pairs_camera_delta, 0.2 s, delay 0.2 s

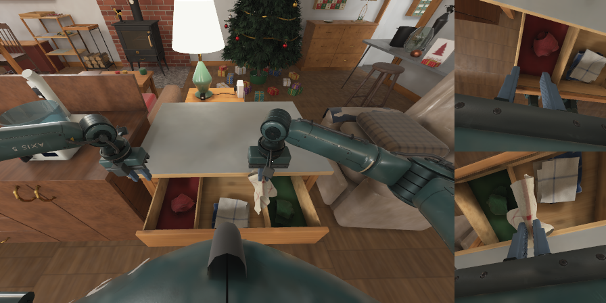R 118 83 543, 1 70 72, -100 0 2, 11. L -280 84 548, 10 64 76, 100 -8 -6, 34. Base. Head 0 45. Camera 1318, 0 -71 -71

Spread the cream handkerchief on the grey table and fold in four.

R: position x=-11 y=+41 z=+33 rotation rx=-0.2 ry=+0.1 rz=+0.0 grip=-5 | L: position x=+0 y=+0 z=+0 | base forward=+0 left=+0 turn_left=+0.0
